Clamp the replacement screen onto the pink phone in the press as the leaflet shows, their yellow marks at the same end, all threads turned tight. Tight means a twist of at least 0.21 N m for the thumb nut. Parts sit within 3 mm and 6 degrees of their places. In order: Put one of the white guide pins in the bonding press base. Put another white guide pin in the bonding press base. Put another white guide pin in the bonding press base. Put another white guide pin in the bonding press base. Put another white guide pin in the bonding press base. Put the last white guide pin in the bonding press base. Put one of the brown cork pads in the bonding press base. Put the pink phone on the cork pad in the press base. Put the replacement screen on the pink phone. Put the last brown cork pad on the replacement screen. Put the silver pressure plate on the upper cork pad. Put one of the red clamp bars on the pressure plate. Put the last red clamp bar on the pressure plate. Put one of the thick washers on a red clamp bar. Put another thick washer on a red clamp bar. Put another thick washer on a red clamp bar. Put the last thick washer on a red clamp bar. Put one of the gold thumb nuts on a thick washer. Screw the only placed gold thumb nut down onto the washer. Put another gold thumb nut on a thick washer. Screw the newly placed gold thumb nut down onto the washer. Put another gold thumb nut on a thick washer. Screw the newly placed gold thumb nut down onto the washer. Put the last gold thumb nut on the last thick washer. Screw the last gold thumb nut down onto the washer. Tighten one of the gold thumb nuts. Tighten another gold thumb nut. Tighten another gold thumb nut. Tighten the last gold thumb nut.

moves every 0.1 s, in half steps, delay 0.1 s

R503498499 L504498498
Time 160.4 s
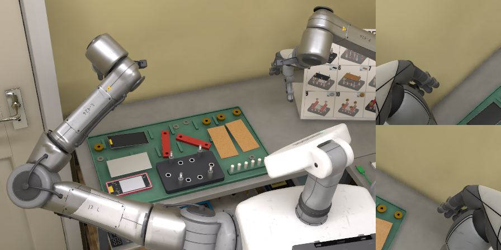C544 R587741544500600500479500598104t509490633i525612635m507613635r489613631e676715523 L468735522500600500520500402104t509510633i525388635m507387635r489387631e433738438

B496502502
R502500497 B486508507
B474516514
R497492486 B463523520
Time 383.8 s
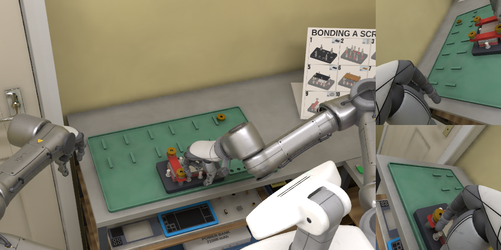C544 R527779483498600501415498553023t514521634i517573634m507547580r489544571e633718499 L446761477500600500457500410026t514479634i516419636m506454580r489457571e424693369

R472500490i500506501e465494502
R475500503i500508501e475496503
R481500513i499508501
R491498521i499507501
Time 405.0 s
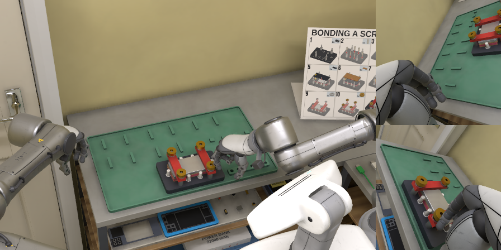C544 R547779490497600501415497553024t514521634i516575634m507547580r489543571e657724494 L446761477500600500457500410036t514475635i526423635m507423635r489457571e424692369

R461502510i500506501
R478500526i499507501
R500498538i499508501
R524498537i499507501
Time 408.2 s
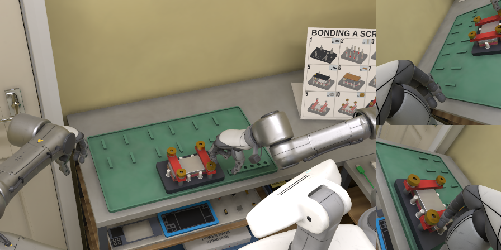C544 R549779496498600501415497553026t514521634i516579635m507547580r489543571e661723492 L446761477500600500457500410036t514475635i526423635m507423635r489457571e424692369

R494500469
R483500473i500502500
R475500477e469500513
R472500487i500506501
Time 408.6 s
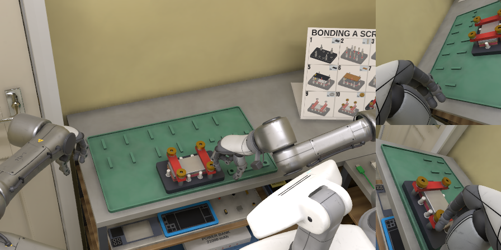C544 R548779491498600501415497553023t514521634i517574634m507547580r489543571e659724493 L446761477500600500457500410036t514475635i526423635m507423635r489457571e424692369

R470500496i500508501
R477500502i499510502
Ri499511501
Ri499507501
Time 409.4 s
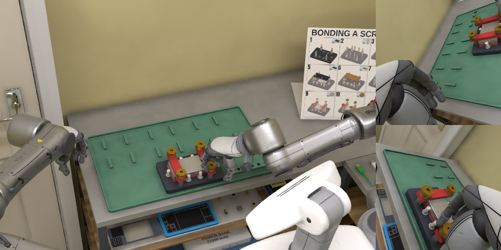C544 R542780490498600501415497553029t514521634i516585636m507547580r489543571e652724495 L446761477500600500457500410036t514475635i526423635m507423635r489457571e424693369

Ri499498499 Le495516503
Ri500498499 Le489532501
Ri500497499 Le487538503
Ri500497500 Le487540503
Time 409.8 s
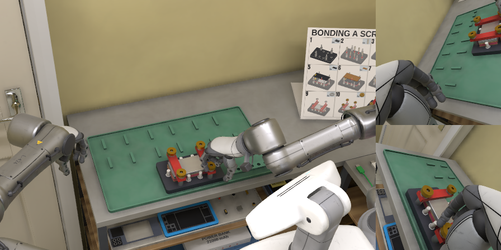C544 R542780490498600501415497553028t514521634i516583635m507547580r489543571e652724495 L446761477500600500457500410036t514475635i526423635m507423635r489457571e423696368

Ri500497500 Le489540504
Ri500496500 Le491538505
Le491542505
Le491544505
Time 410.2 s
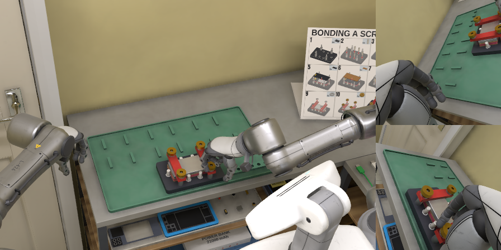C544 R542780490498600501415497553028t514521634i516582635m507547580r489543571e652724495 L446761477500600500457500410036t514475635i526423635m507423635r489457571e420706368

Ri500496500 Le491548508
Le491554508
Le492556509
L504498498e494558513
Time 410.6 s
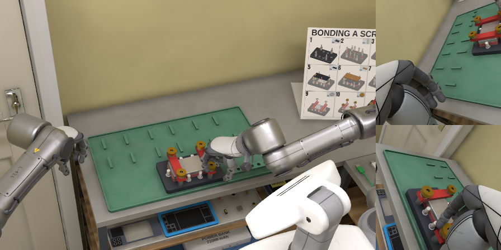C544 R542780490498600501415497553027t514521634i516581636m507547580r489543571e652724495 L446761477500600500457500410036t514475635i526423635m507423635r489457571e418717368

Ri499497499 Le496558515
hold
hold
hold
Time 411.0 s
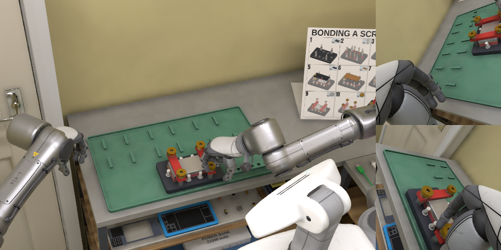C544 R542780490498600501415497553027t514521634i516580635m507547580r489543571e652724495 L446761477500600500457500410036t514475635i526423635m507423635r489457571e417724369

L506498499
R501496496 L517500501500494500500
R499492492i500498500 L535500505500486500500
R499482492 L553502508500478500500
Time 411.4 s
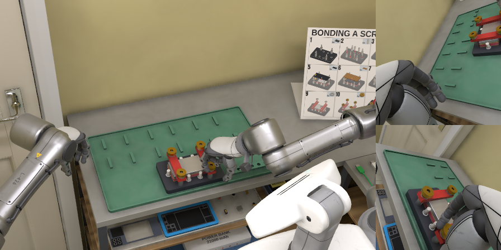C544 R541779489498600501415497553026t514521634i516579635m507547580r489543571e652724495 L449762477500600500462500408036t514475635i526423635m507423635r489457571e417724370

R499472494i500501500 L570506509500470500500
R501466498 L588510513502462501500
R509464502i500501500 L603514517502456501500
R523462516500498500500i500501500 L614514519502452501500
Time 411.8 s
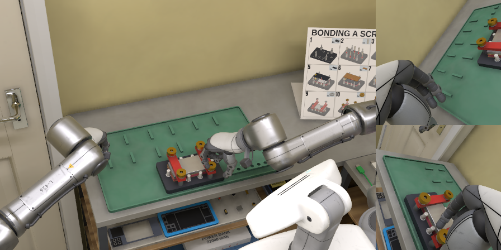C544 R541773489498600501415497553026t514521634i516580635m507547580r489543571e652719495 L467764480500600500489500401036t514475635i526423635m507423635r489457571e419729380

R541462531 L620512518503448500500
R563470549498496499500 L621512519503448500500
R577480563498494499500 L621512519500448500500
R587486571500494500500 L617512518500450500500e586520648
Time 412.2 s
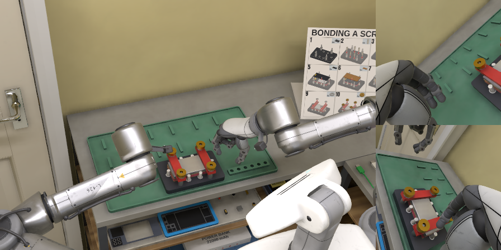C544 R553766499499600501414498550027t514521634i516580635m507547580r489543571e666712488 L493767485500600502527502404036t514475635i526423635m507423635r489457571e429739408

R590488574500496500500e573476452 L610512518500452500500e588488632
R590486574500496500500 L594512515500460500500e585460608
R588484572501494498500 L575512510502468501500e572450582
R585488570500494497500 L550516505500478500500e551456555
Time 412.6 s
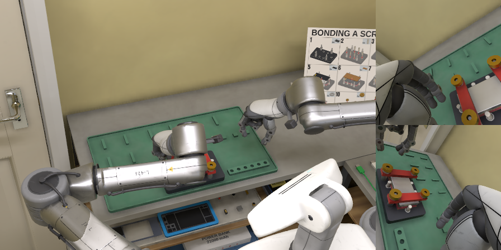C544 R571764514498600500412498547027t514521634i516580635m507547580r489543571e678708480 L511770489499600502553502415036t514475635i526423635m507423635r489457571e443736428

R578488566500494497500 L529518503500488500500e530470530
R567486557 L512510502e514482514
R556490546501496498500
R541494531 L498500496498500499500
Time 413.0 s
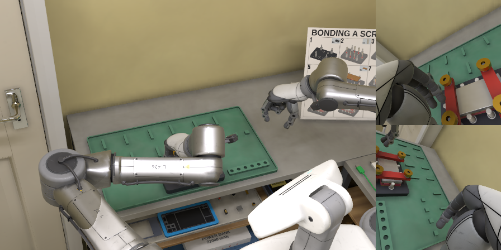C544 R587762528499600500410499544027t514521634i516580635m507547580r489543571e686706473 L517773490498600502560503420036t514475635i526423635m507423635r489457571e450728436

R528494523
R514496511 L500498497
hold
hold
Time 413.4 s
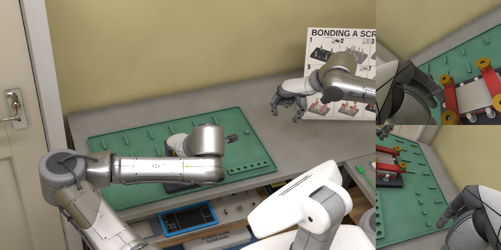C544 R592762533499600500410499543027t514521634i516580635m507547580r489543571e688706472 L518773490498600501560502420036t514475635i526423635m507423635r489457571e450728436

hold
hold
hold
R495496496 L497498497
L495498496
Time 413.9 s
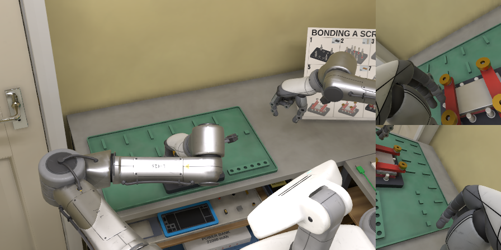C544 R592762533499600500410499543027t514521634i516580635m507547580r489543571e687706472 L517773490498600501560502420036t514475635i526423635m507423635r489457571e450728436

hold
hold
hold
L500514500e500494503
L502528501e500488503
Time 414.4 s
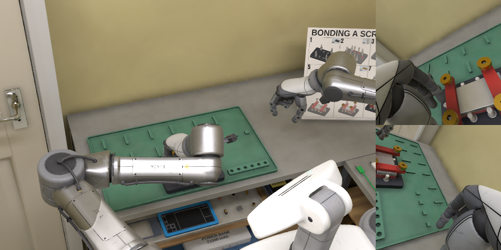C544 R592761533499600500410499543027t514521634i516580635m507547580r489543571e687706472 L517773489499600501560502420036t514475635i526423635m507423635r489457571e450728436

L501530498e499486502
L500522497t501496500i500502500m500501500e497490500
L500510497t501493500i500505500m500505500e497496500
L497502497501502498500
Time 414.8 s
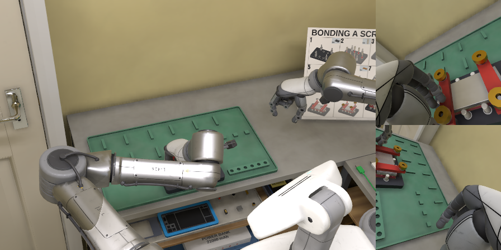C544 R592762533499600500410499543027t514521634i516580635m507547580r489543571e687706472 L518779490498600501560502420034t514474635i526424635m507424635r489457571e450726436

Lt501495500i500505500m500505500
L500498497500502500500t500500499i500505500m500505500
L500498497500504500500i500505500m500505500
Li500505500m500505500
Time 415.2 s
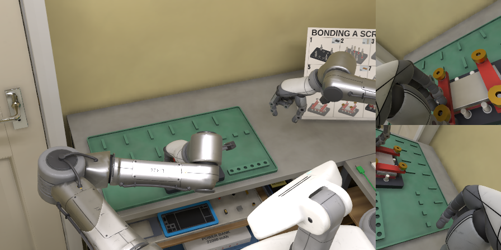C544 R592761533499600500410499543027t514521634i516580635m507547580r489543571e687706472 L517779490499600502559502419023t515470635i526430635m507430635r489457571e450725436

L500500497500502500500t500494499i499502499m500501499
L500500497500510500500t502483496i498506498m500505498r500500498
L500500497500546500500t503473491i498511496m500510495r500500497
L500498497500582500500t503471489i498514495m499512494r500500497e439494439
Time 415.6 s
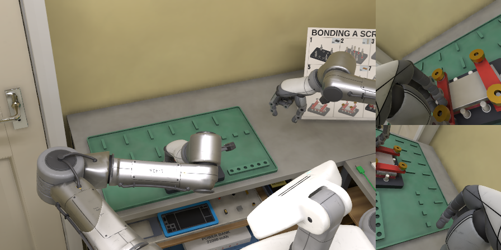C544 R592762533499600500410499543027t514521634i516580635m507547580r489543571e687706472 L517780490499600502555502417020t515469634i525432635m507433635r489457571e449725435

L497498497501600498500t503471489i498515495m499513494r500500497
L497498497501604498500t503471488i498516494r500500497e437486422
L497498497501604498500t503471489r500500497
L498498499500604497500t502471489r500499497
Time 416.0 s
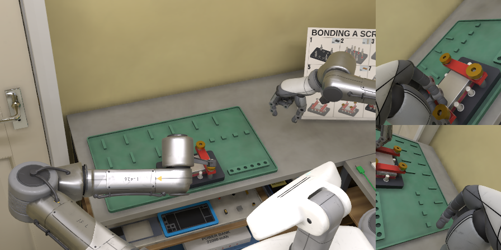C544 R592761533499600500410499543027t514521634i516580635m507547580r489543571e687706472 L517780490499600502490502401017t516467633i526432635m506434634r489456566e436723421

L498498499500596497500t502472489r500499497e491450477
L498496499500586497500t502472489r500499497
L498496499500580497500t502472489
L500496500501580498500t502473489i496517494r500499498e518504528
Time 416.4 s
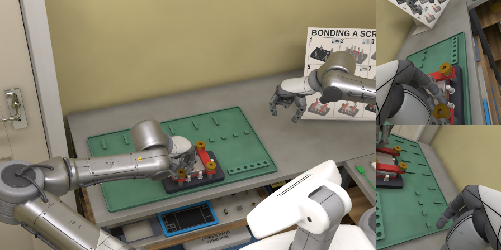C544 R592762533500600500410499543027t514521634i516580635m507547580r489543571e687706472 L517780490501600501422501437016t516466633i527432635m505434634r489455562e434711415

L501496498501578498500t502473489m501511495e515550533
L504496495500556500500t501472489r500498499
L505496491498524499500t502471489i497522492m501508496
Lt501472489i497522492m501507497
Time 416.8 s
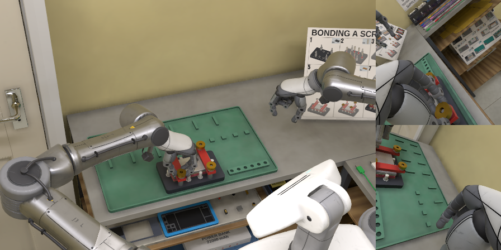C544 R592762533500600500410500543027t514521634i516580635m507547580r489543571e687706472 L517780491502600501403503476014t516465633i526431636m505439633r489454560e436717419

L503496487499502502500t501471489m501506498
L503496487500506503500t502469487i495523491m500507497
L503496487499534502500t503462482i495527489m500511494
L503496487499566502500t503461481
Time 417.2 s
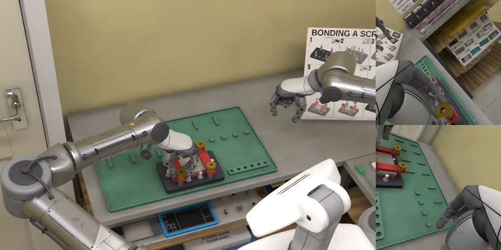C544 R592762533499600500410499543027t514521634i516580635m507547580r489543571e688706472 L517780491502600501402502482014t516465633i526430636m506439634r489453560e437719421

L503496487500560500500t503460481i494530488m500512494
Lt503460480i491530487
L500496484499508502500t504459479m500509495
Lt504459479
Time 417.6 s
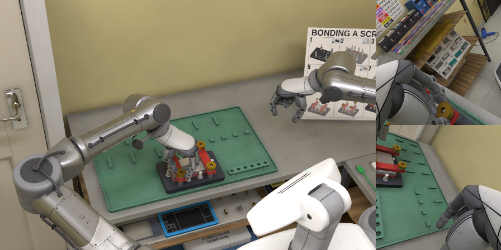C544 R592762533499600500410499543027t514521634i516580635m507547580r489543571e688706472 L517780491503600501401503512012t516465634i527431636m506442633r489453560e440723426

Lt504464483i495523491m500511493
Lt501484495i498510497m500505497
L501496486499500502500t500501500i501500500m500499500
L501496486499498502500i501500500
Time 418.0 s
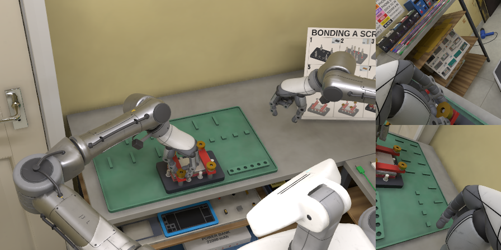C544 R592762533499600500410499543027t514521634i516580635m507547580r489543571e688706472 L517780491503600501401503512015t516466634i527430636m505441633r489453560e440722426

L499498486499498502500i500499500m500499500
L499496486499496502500t500499500m500498500
L499494486t500501500i500498500m501497500
L500488487499498502500t499504499i500495499m501490500r500501502
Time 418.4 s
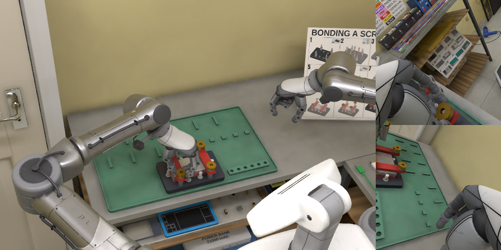C544 R592762533499600500410499543027t514521634i516580635m507547580r489543571e688706472 L517779491502600501400502509018t516468634i527428636m505440634r489453560e440722425

L500482487t499508500i499494499m501483501r500503506
L498472490t499507500m502483500r500503507
L497468497500498500500i499499500m501491501r500502507
L497478500500470500500t500501500m501499501e488476483
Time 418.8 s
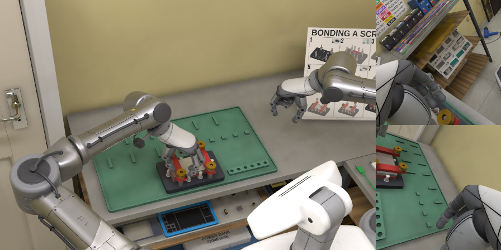C544 R592761532499600500410499543027t514521634i516580635m507547580r489543571e687706472 L517774489502600500400502507038t514476634i526422635m507421634r489456568e439720425

L497492500500436500500r500500503e473464460
L497498497500416500500
L498498496500412500500m500501500
L499498494501412498500
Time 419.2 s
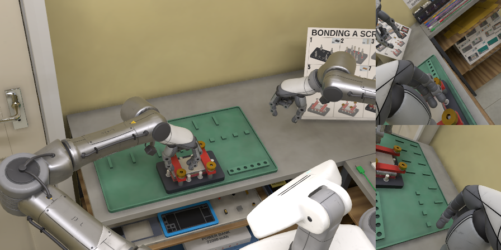C544 R592761533499600500410499543027t514521634i516580635m507547580r489543571e687706472 L517773490501600500408501461037t514476634i526423636m507423635r489457571e435713418

L502498494501416498500
L502500494503416500500
L501500496503412500500
L501498498503410500500
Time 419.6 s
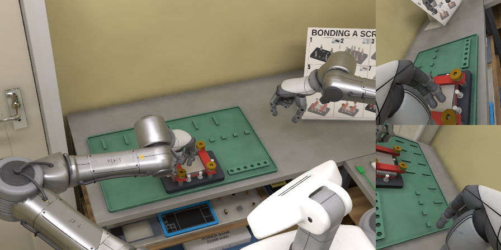C544 R592761533499600500410499543027t514521634i516580635m507547580r489543571e687706472 L517773489501600501450501413036t514476634i526423636m507423635r489456571e433711413

L503498500503412500500
L510498516502426501500
L521498538502444501500
L533498561502450501500e575500582
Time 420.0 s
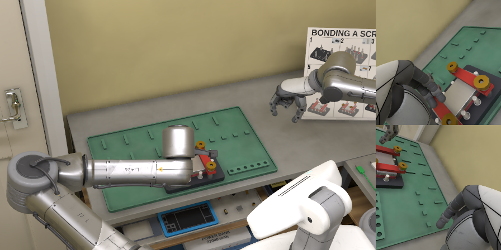C544 R592761533500600500410499543027t514521634i516580635m507547580r489543571e687706472 L518773492501600502507502400036t514476634i526423636m507423635r489456571e438716422

L542498578500442503500e594496593
L544498582500440503500e607500590
L540498577502442501500e606504576
L533498561502452501500e592502558
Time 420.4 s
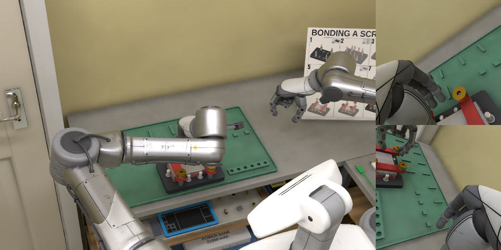C544 R592762533499600500410499543027t514521634i516580635m507547580r489543571e687706472 L528773511500600501551501414036t514476634i526423636m507423635r489456571e462716444

L524498543502466501500
L512498523502480501500
L505496507
hold
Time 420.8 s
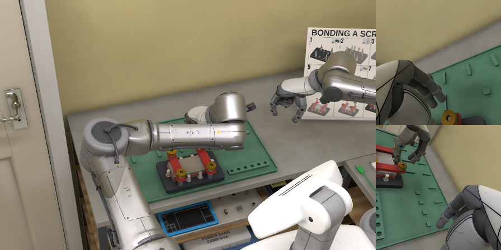C544 R592761533499600500410499543027t514521634i516580635m507547580r489543571e687706472 L531773518499600501565501424036t514476634i526423636m507423635r489456571e471716450

hold
L497514497
L498528499
L498530499
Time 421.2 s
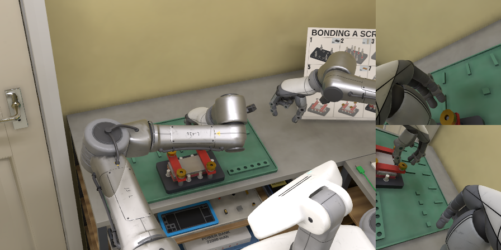C544 R592761533499600500410499543027t514521634i516580635m507547580r489543571e687706472 L531775518498600501565502424036t514476634i526423636m507423635r489456571e472717450

L498522499503500500500i500502500m500501500
L498512496t501496500i500505500m500505500
L498504496500502500500i500505500
L500498497500504500500i500506500m500505500
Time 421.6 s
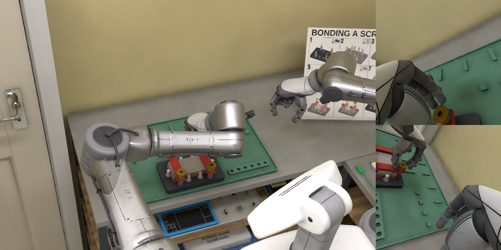C544 R592761533499600500410499543027t514521634i516580635m507547580r489543571e687706472 L531780518498600502565503424029t515473634i526427636m507427635r489456571e472720450

Lt500497501i500506500m500505500
L500498497500502500500i500506500m500505500
L498498499500504500500t501496500i500506500m500505500
Li500501500m500502500
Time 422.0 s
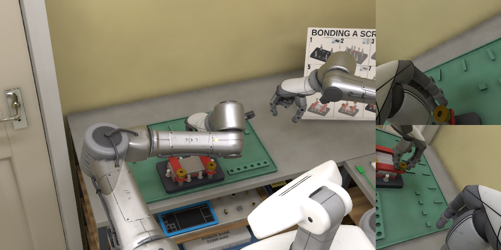C544 R592761533499600500410499543027t514521634i516580635m507547580r489543571e687706472 L531779518498600502563503422022t515471635i526433636m507432635r489456571e471720450

L498498496500508500500t501487497i499506498m500504498r500500499
L498498496500540500500t503475492i497512495m499509495r500500497
L498498496501576498500t504467487i497517493m499514493e440496466
L497498497501592498500t503468488r500500497
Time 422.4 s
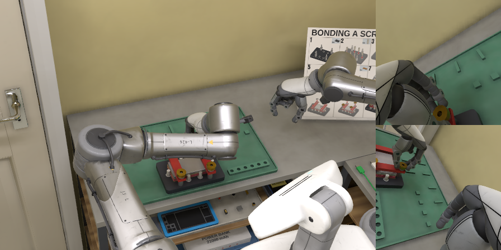C544 R592762533499600500410499543027t514521634i516580635m507547580r489543571e687706472 L531780518498600502545502411018t515468634i526434635m506434635r489456569e468720448

L495498496501594498500t503468488i497517494m500514494r500500497
L497498497500594500500t503469488r500500497
L497498497500594500500t503469488r500499497e460484467
L497498497500590497500t503469488r500499497
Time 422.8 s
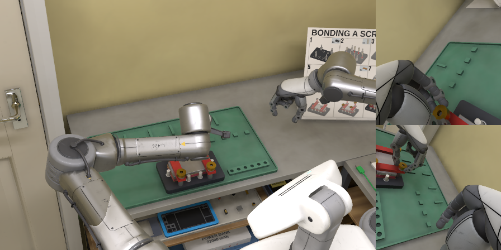C544 R592761533499600500410499543027t514521634i516580635m507547580r489543571e687706472 L531780517499600502476502403017t516467634i527435635m506433635r489456565e454720439

L496498499500588497500t503469488r500499497
L496498499501584498500t503470487m500515493r500499497
L497496500501578498500t503470487e511518512
L498496499500564497500t502470488r500499499e515548520
